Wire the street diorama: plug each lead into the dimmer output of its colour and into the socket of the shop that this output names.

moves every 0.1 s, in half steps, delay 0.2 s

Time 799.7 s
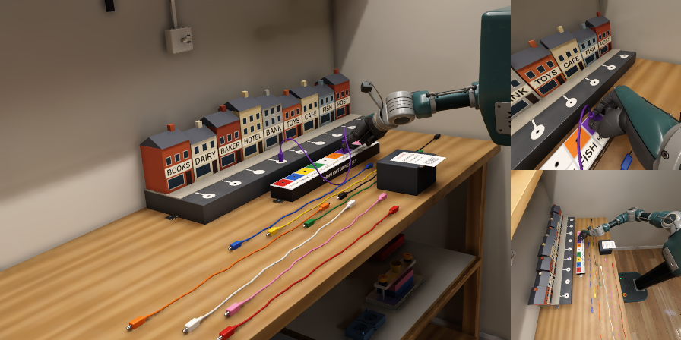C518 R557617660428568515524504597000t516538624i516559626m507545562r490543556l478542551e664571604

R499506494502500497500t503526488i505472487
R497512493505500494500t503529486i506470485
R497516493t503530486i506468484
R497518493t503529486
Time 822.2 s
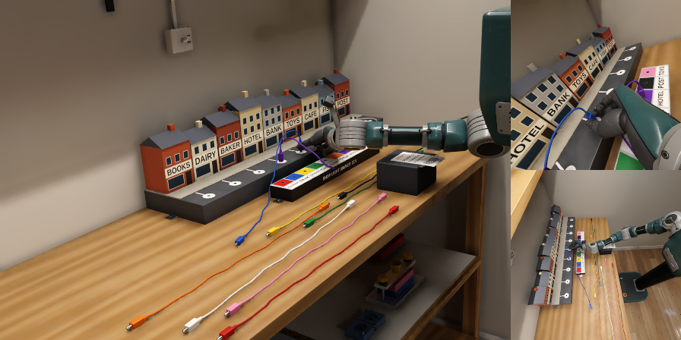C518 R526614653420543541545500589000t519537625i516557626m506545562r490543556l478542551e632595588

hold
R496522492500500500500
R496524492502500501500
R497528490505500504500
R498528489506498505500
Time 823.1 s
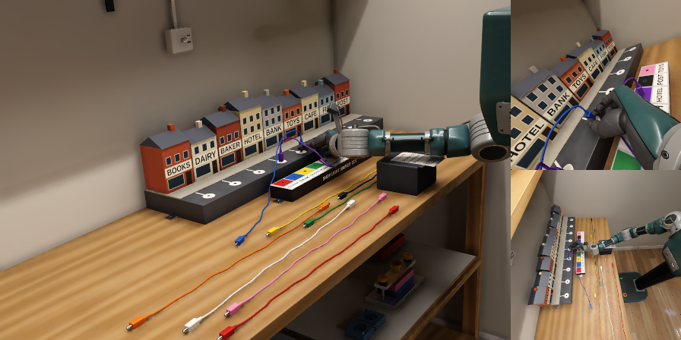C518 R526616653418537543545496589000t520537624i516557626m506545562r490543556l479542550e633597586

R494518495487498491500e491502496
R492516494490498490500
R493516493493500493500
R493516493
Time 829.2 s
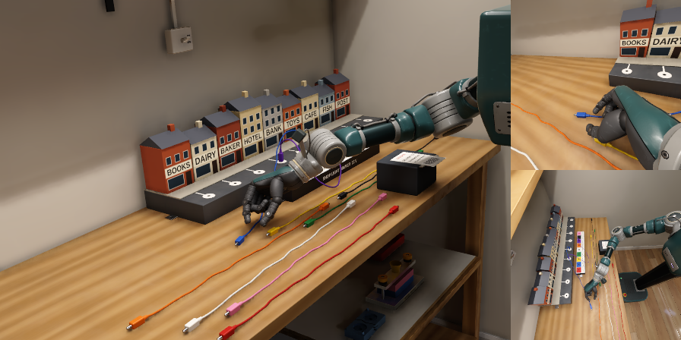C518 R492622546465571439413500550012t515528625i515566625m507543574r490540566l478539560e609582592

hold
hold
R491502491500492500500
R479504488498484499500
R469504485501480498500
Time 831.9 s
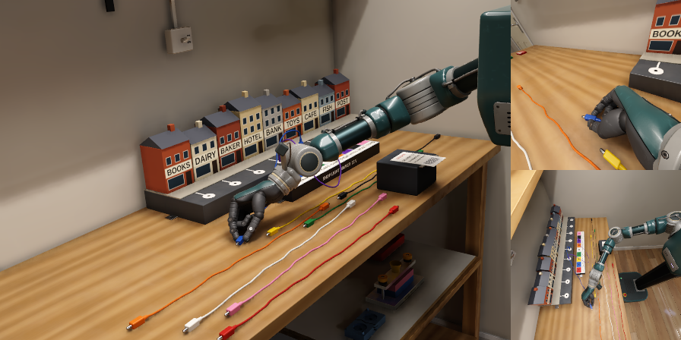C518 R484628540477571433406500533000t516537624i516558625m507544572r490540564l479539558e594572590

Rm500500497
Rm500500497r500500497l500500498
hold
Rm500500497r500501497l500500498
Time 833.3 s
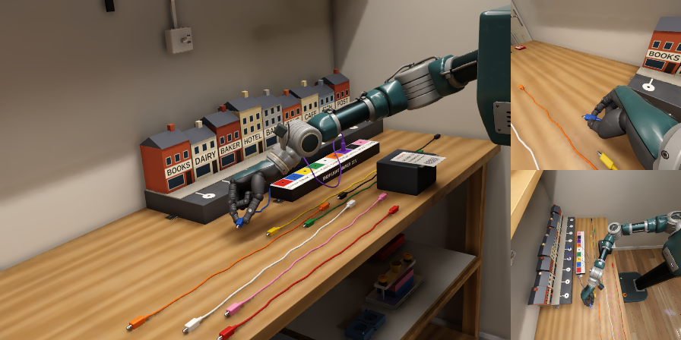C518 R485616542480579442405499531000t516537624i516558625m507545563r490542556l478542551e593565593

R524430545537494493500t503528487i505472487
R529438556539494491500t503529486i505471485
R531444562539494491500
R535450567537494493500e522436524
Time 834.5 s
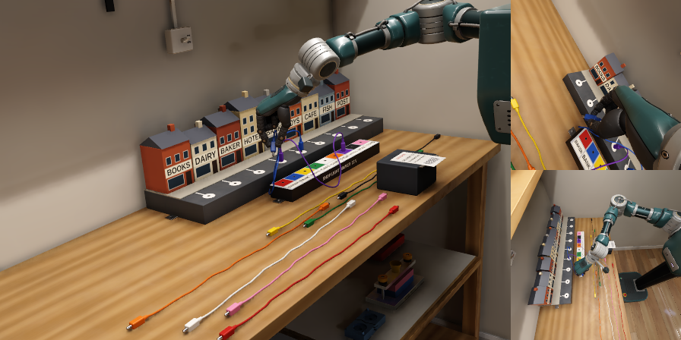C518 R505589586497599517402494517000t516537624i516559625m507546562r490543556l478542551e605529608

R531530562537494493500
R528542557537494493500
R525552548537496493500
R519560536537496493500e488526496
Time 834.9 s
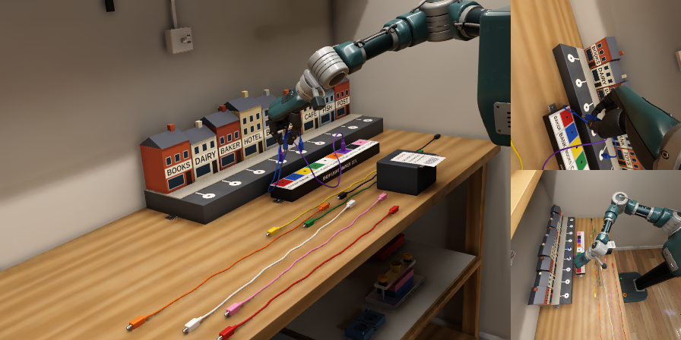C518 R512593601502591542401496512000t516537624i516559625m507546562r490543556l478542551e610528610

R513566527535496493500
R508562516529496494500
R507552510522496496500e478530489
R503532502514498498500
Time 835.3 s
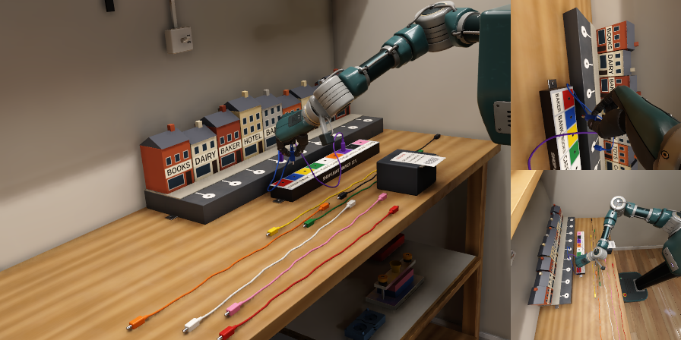C518 R516606610505577564400499509000t516537624i516559625m507546562r490543556l478542551e608533609

R502512501507500500500
hold
hold
hold
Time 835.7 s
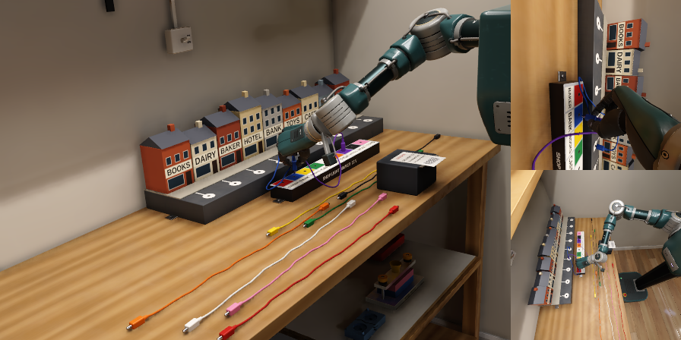C518 R517611612505571570400499508000t516537624i516559625m507546562r490543556l478542551e605537608

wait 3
R498504496503500500500
R495510496507500500500
R496516495
R501514498503500500500
R506512499
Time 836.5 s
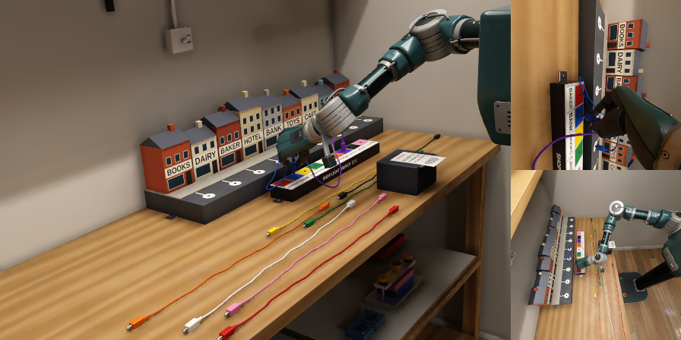C518 R516612611505570572400499507000t516537624i516559625m507546562r490543556l478542551e604538607

R506510499t502514495
R504510498t503515494i503485494
Rt503518493i503482493
Rt504521491i504479491
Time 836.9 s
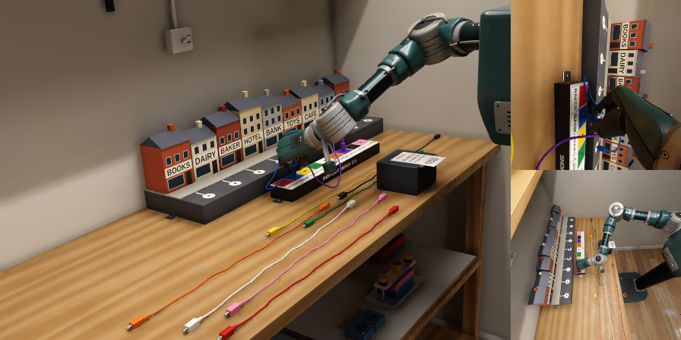C518 R516614611505569573400499507000t516537624i516559625m507546562r490543556l478542551e604540607

Rt502524490i505476490
Rt502527488i504473488
Rt502529486i504470485
hold
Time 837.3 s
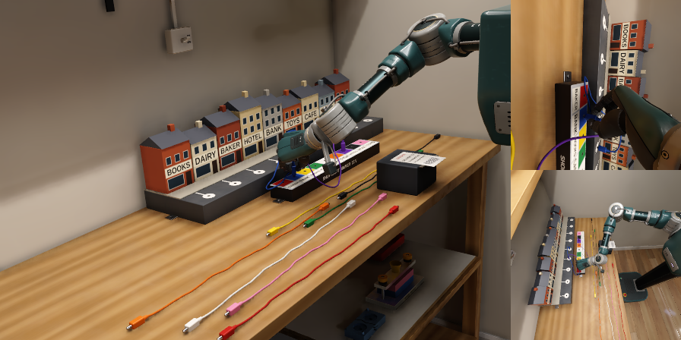C518 R516615611504568573400499507000t516538624i517559625m507546562r490543556l478542551e604540607

hold
R506508499498500496500i505470485
R507512500495500494500
R509516501
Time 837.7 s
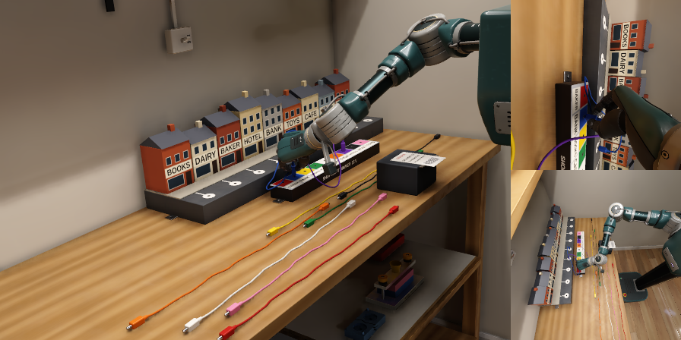C518 R516615611504569573400499507000t515539624i517559625m507546562r490543556l478542551e604540607

R509518501498500496500
R510518500
hold
hold
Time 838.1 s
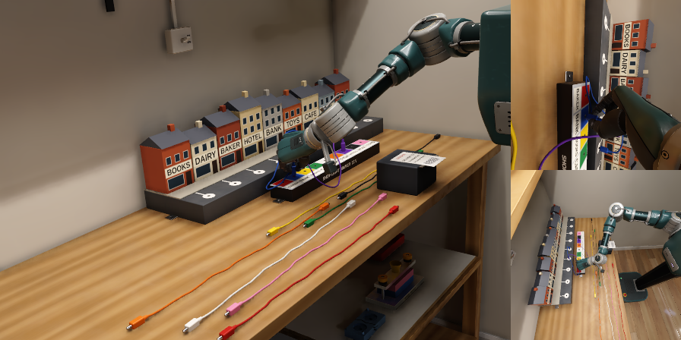C518 R516615611505570571400501507000t514539623i516559625m507546562r490543556l478542551e604540607

hold
R509516501498502496500t506530485i507467483
R512518501t506531484i507466482
R513520499504502498500
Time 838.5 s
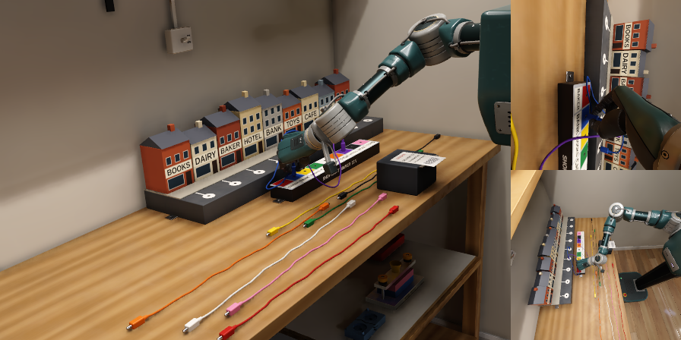C518 R516616611505570572400501507000t513539623i516560625m507546562r490543556l478542551e604540607

R513520499507500500500
R512516501494500498500
R511512505478500496500
R511512505486502495500e505492504
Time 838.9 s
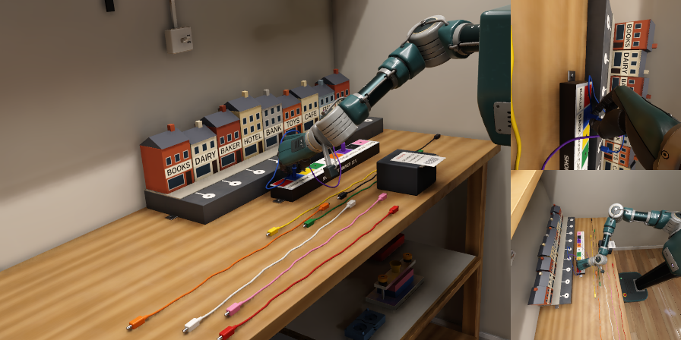C518 R517617611505568573400500507000t514540623i516560625m507546562r490543556l478542551e604542607

R510516500504502495500
hold
hold
hold
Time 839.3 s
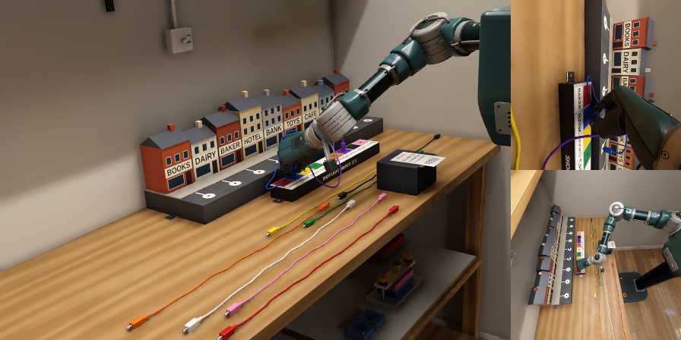C518 R517617612505572569400500507000t514540623i515560626m507546562r490543556l478542551e605540608

R510518500
R510520497
R510522497
hold
R508510499
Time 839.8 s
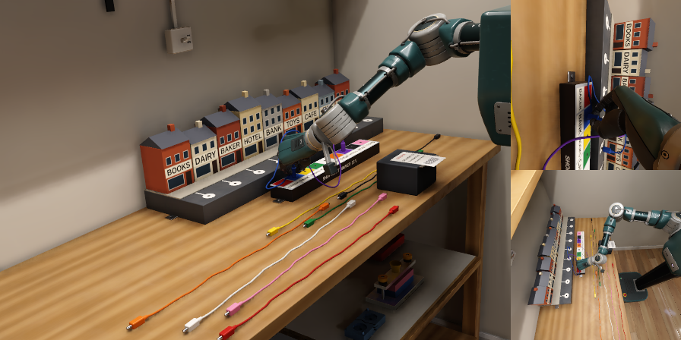C518 R517617611505571570400500507000t513540623i515561626m507546562r490543556l478542551e604540607

R507502497t507529486i507466483
R504496498
R502492497
hold
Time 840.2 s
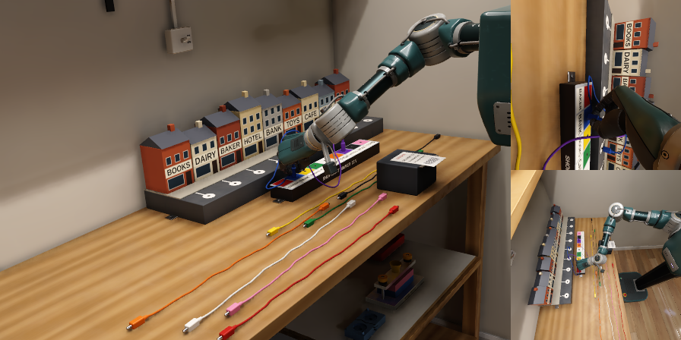C518 R517617611506571570400501507000t513540623i515561626m507546562r490543556l478542551e604540607

R504494495501500498500
hold
hold
R502498497
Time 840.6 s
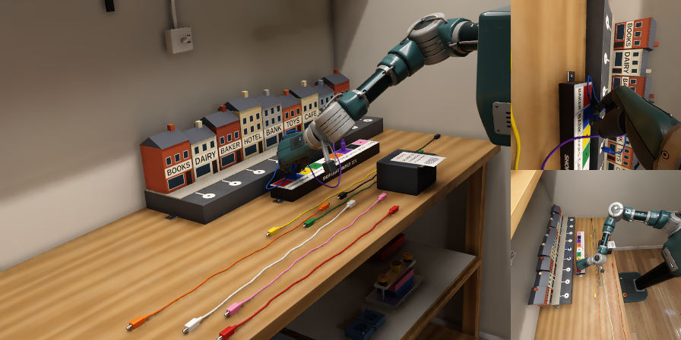C518 R517616611507571570400502507000t514540623i515561626m507546562r490543556l478542551e604540607

R502502497
R501502496t504520491i505475489m500499503r500499502l500499501
Rt502501498i501492496m500500504r500499504l501498505
Rt502488501i500505500m499499509r500498508
Rt502486501i500507500m499499505r500499505l501499507
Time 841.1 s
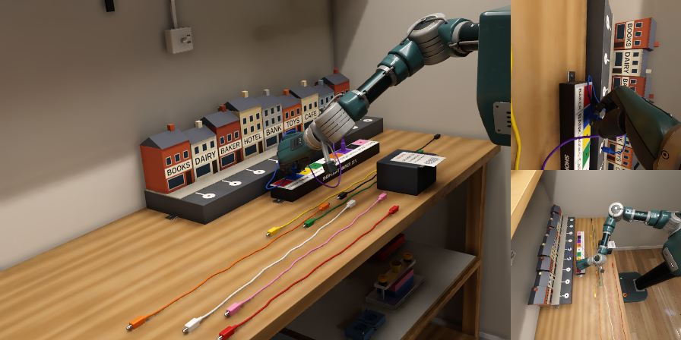C518 R517617611506571570400502507000t514540623i515561626m507545563r490542556l478541551e604540607

Rt501487501i500507500m500500503
Rt500494501m500500502r500500502
Rt499499500i499501500
R500496497t500501500m500500502r500500502
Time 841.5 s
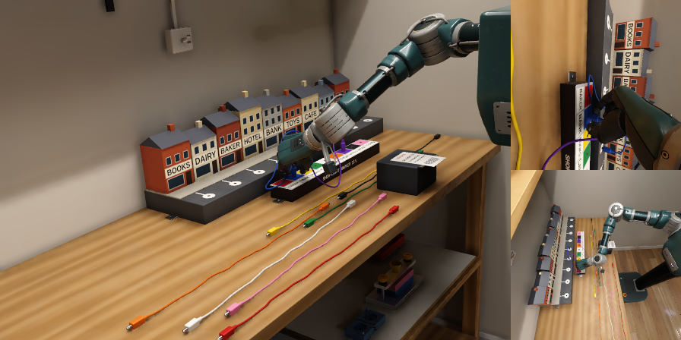C518 R517617611507571570400502507014t515527624i516567625m506544570r490541563l479539558e604540607

R499478484t500501500m500500502r500500502
R500456473500502500500t500499500
R499434482502508501500t500499500e496466499
R499422504502516501500m500500501e497458500
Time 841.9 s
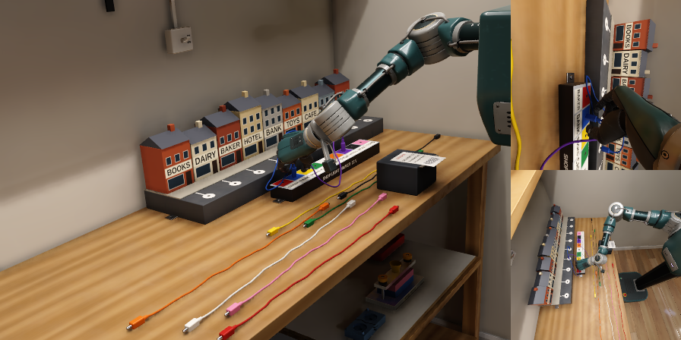C518 R517614610507571570400502507015t515526624i515568625m506544573r490540565l479539559e604539607

R499420539502522501500
R502428566500524500500
R504442590502524501500
R506466598502524501500e509488504
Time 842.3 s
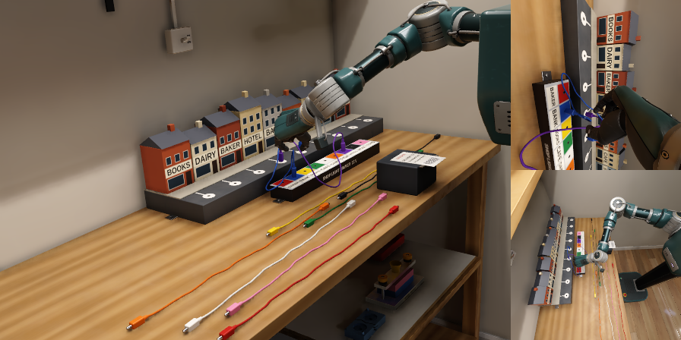C518 R517599613514571569402501519016t515525624i515568625m506544574r490540566l479539559e604532607

R505492602502526501500
R506512601502524501500
R507536586502516501500e494526498
R508552570
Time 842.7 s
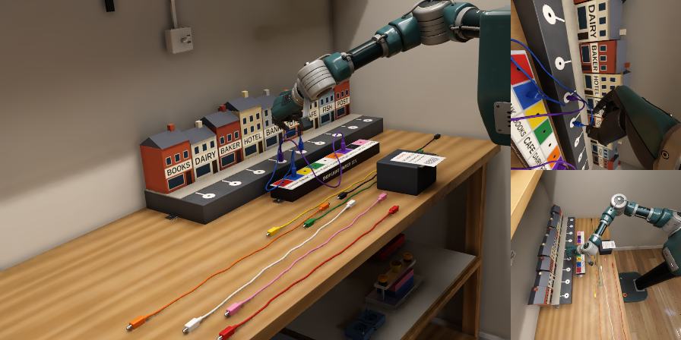C518 R519593634526571565407501537016t515525624i515568625m506544574r490540566l479539559e606529608

R507552545
R506544522500500500500
R504524505
hold
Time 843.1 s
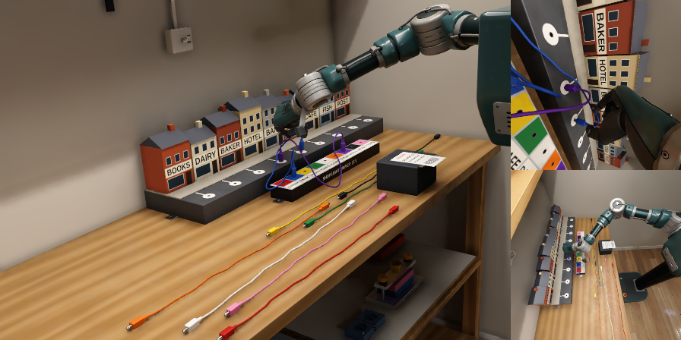C518 R520603647529571564409500541016t515525624i515568625m506544574r490540566l479539559e606535608

hold
Ri501500500
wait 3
R504506505500500497500i499500500
R507512515497500493500
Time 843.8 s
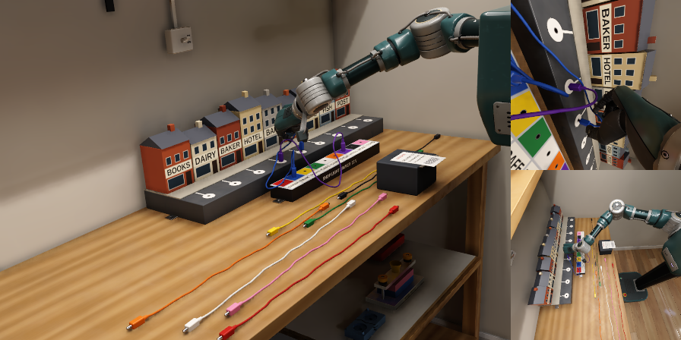C518 R520605648529571564409500541016t515525624i516568625m506544574r490540566l479539559e606537608

R509518519497500490500
R508516516497500490500
R508516516497500493500
R508512516497502493500
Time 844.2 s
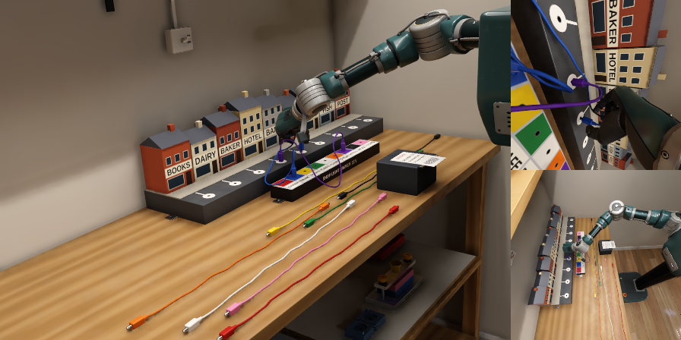C518 R522608651533571563409506541016t515525624i515568625m506544574r490540566l479539559e605538608

R507508507
hold
hold
Rt500503500i500497500
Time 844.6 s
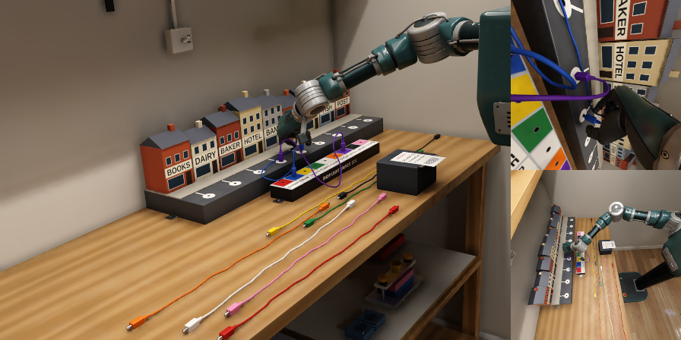C518 R523611654536570561410510542016t515525624i515568625m506544574r490540566l479539559e604539607

Rt500505500i500495500
Ri500495500
Rt500504500i501495500
Rt500504500i501495500
Rt500504500i501495500
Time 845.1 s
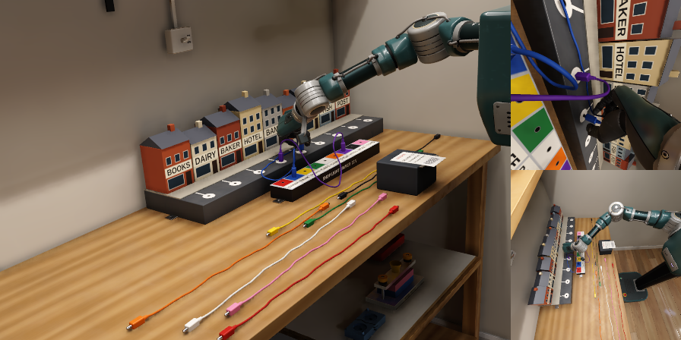C518 R523611654536570561410510542010t515529624i515564625m506544574r490540566l479539559e604539607

Rt500504500i500495500
Rt500504500i500495500
Rt500501500i500498500
Rt501514496i502486495m500500499r500500499l500500499
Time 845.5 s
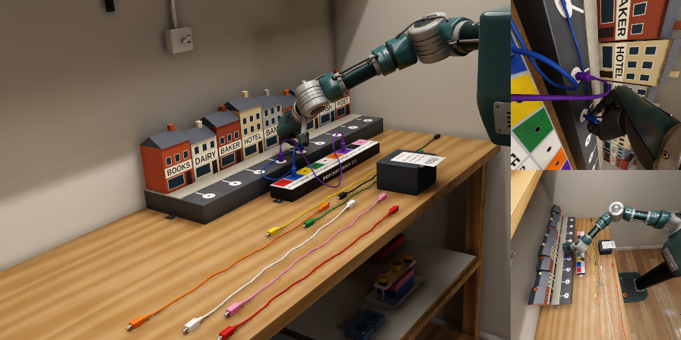C518 R523611654536570561410510542004t515533624i516559626m506544574r490540566l479539559e604539607

Rt503527490i505473488m500500497r500500497l500500497
Rt504535484i507466482
Rm500500497r500500497
Rm500500497r500500497l501501498
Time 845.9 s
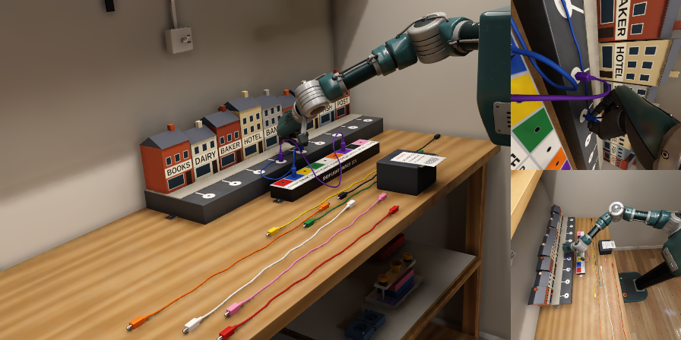C518 R523611654536570561410510542000t515535624i516557626m506544573r490540565l479540558e604539607

Rm500500497l501501498
Rt504533484i507466482m500500497r500500497l501501498
Ri507466481m500500497l500500498
Rm500500497r499500497l500500498
hold
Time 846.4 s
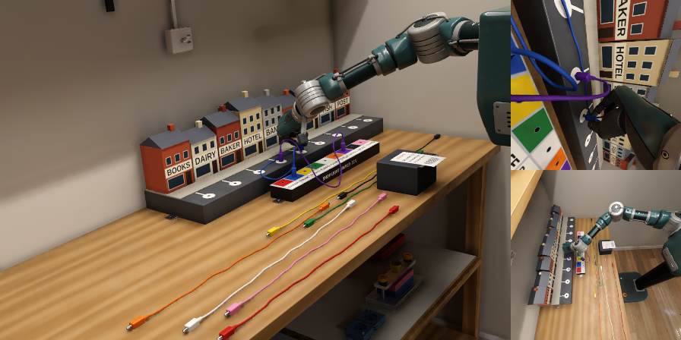C518 R523611654536570562410509542000t515536624i516557626m507544568r491540560l479541554e604539607

Rt504534483i507465481m500500497r500501498l500501498
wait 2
R505506496502500501500m500501499r499501499
R511512495504500501500
R511516495504500501500e498504499
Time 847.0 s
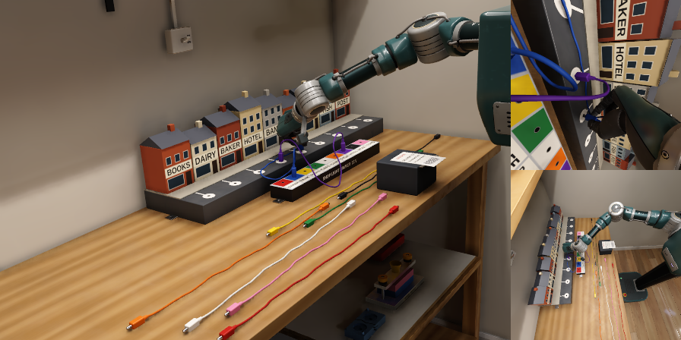C518 R523611654536570562410509542000t515536624i516557626m507544563r490541557l479541552e604539607

R511518495r500502499
R510518497
hold
hold
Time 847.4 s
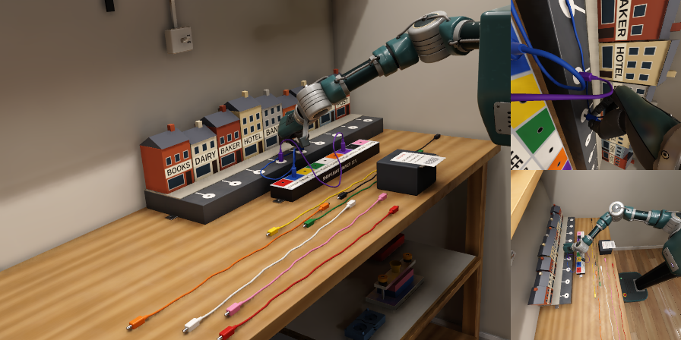C518 R524611653534569564409506542000t514537624i516558626m507545563r490543556l478541551e604539607

R508518499
R510520497i508463480
R509522494505500496500
R509524494511500495500
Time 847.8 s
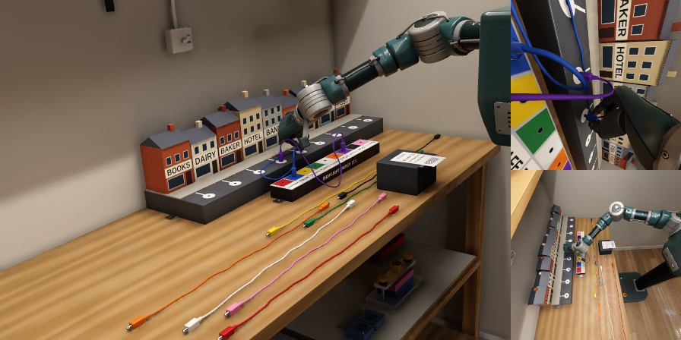C518 R524611653534569564409506542000t514537624i516558626m507545563r490543556l478541551e604539607

R511522498496500499500
R512518504478500504500
R511508505484502501500
R510510497501502496500
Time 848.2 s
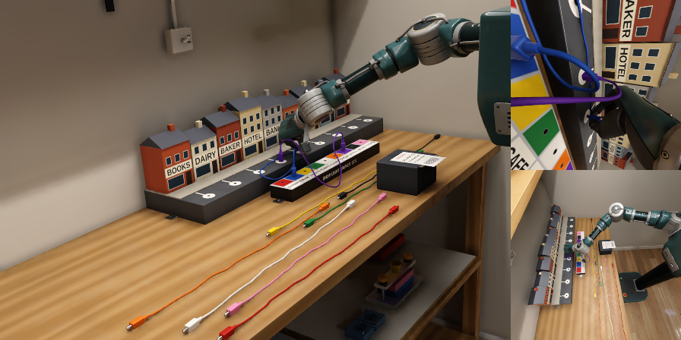C518 R524613653533569564409506541000t514539623i515559627m507545563r490543556l478541551e604540607

R508512496507500493500
R508512496504500495500
hold
hold
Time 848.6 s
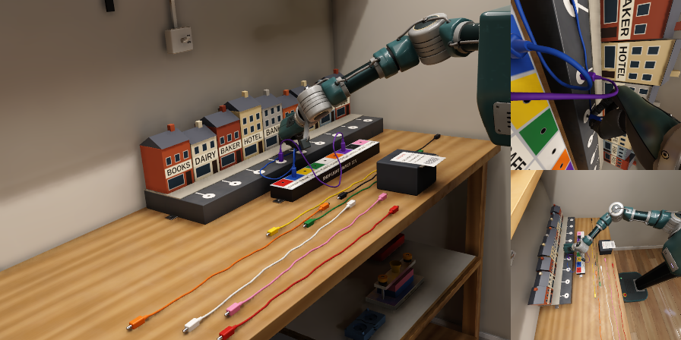C518 R524613653534569564409507541000t514539623i515559627m507545563r490543556l478541551e605540608

R502506497502502504500t504526489i506467485l500500499
R498500496504502508500t504519493i505474489
R498498496505500506500t503515495i504478492
Rt503513496i503481493
Rt502511497i502484495
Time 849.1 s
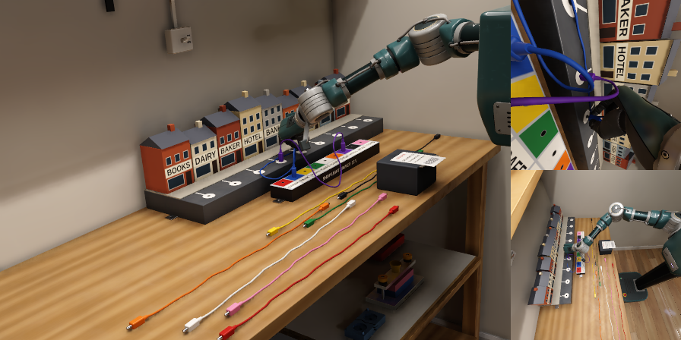C518 R523613653532569565409503542000t513538624i516559627m507545563r490543556l478542551e605540608

Rt502510497i501486495
Rt502509498i502487496l500500501
Rt502508498i502488497m500499501r500499501
Ri502489497r500499502
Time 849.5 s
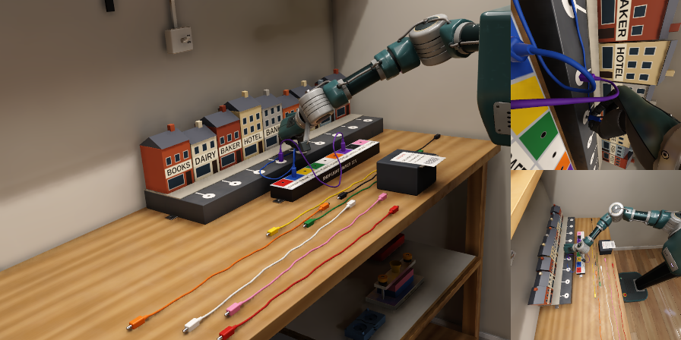C518 R523612653532568566409502542000t513536624i516558627m507545563r490543556l478541550e605541608

Rt502508498m500499502l501500502
Rm500500502r500499502l501499502
Rm500500502
Rt502510497i502487496m500500502r500499502l501499502
Rt503520493i504478491
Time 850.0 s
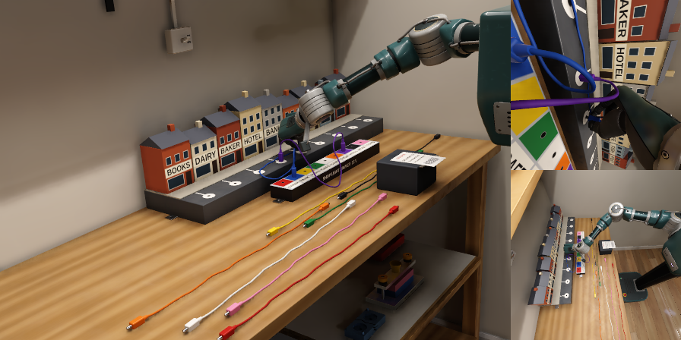C518 R523612653532568566409502542001t514536625i516558627m507544565r490542558l478541553e605541608

Rt505530487i506468484r500501500l500501500
R504502498t505533485i507465482m500500498r500501498l500501498
R507504497
Rm500500497r500501498l500501498
R507504497m500501498r500501498
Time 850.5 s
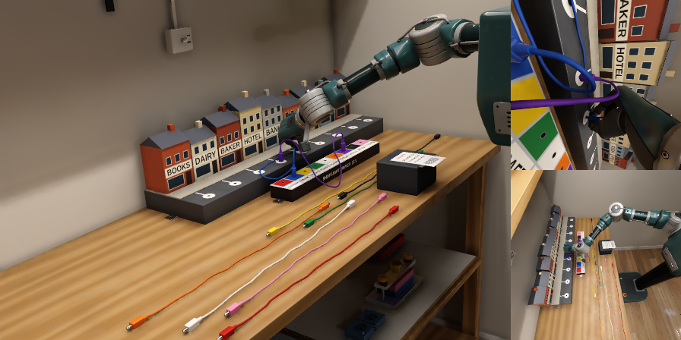C518 R523612653531568566409502541000t514537625i516557627m507544566r490542558l478541553e605541608

hold
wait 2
R505504496497500500500t506533484i508463480
R507504497
R507506497t506534483i508462479
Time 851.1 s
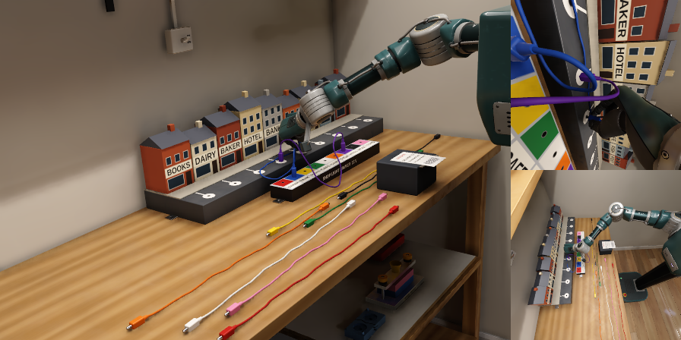C518 R523612653531568566409501541000t513537624i516558627m507545563r490543556l478542551e606541608

R508508496498502499500
R508514496
R510518497
hold
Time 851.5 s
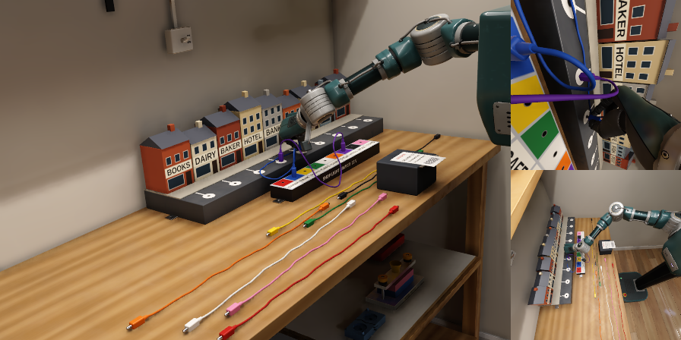C518 R524613653530569565409501541000t513538624i516558627m507545563r490543556l478542551e606541608

hold
R510520497
R512522497
R512524494505500496500t507534483i508460478
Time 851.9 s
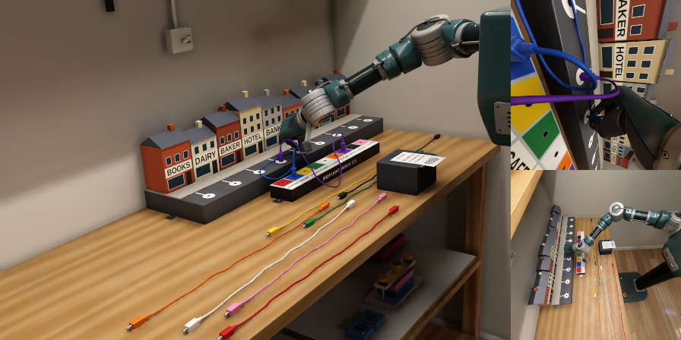C518 R524613653530569566409500542000t512539624i515559627m507545563r490543556l478542551e606541608

R512524494508500496500
R511522498494500498500e500506500
R512518504478500504500e510496507
R513518502484502501500e509502504
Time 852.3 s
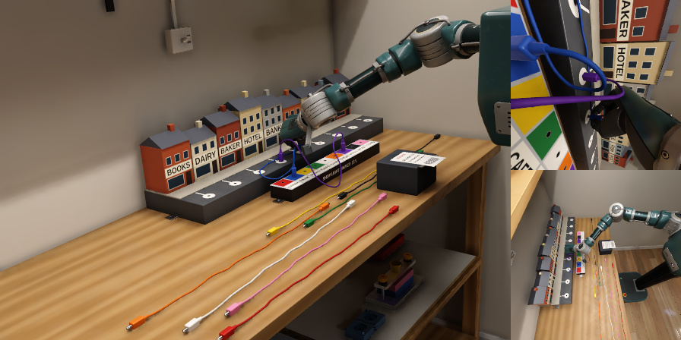C518 R524613653530566568409499541000t510541623i515561627m507545563r490543556l478542551e606542608

R511520498501502496500e495508496
R510520497506500492500e489510495
hold
hold
